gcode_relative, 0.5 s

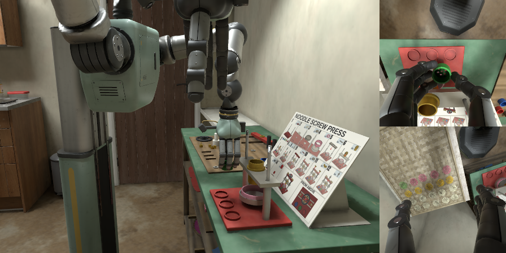R 376 -546 440, 0 0 -100, 0 100 0, 126, tips 0 -75 145, 23 74 147, 0 74 147, -23 74 147. L 402 -57 152, -1 2 -100, -19 98 2, 34, tips 0 24 145, 23 -19 146, 0 -27 147, -23 -17 145. Base. Camera 418 -942 469, -15 96 -22, 99 15 -1

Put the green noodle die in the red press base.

T1 G91 G1 X0.0 Y0.0 Z0.1
T2 G91 G1 X1.0 Y-32.1 Z-73.8 A0.0 B-0.5 C0.1 S19.5
